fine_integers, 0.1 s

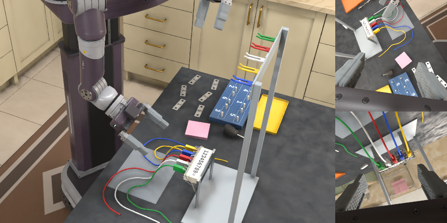R 504 -127 962, 72 46 -52, -39 89 25, 94. L 367 157 1180, 31 -51 -81, -92 6 -39, 94. Camera 1321 -688 1869, -62 46 -63, 57 82 4
50431,-12695,96220,-3001,21423,5078,9400,36710,15652,118011,18696,-22140,9403,9400

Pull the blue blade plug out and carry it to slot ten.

51279,-10321,96170,-4809,20655,3770,9400,36709,15647,118006,18683,-22137,9414,9400
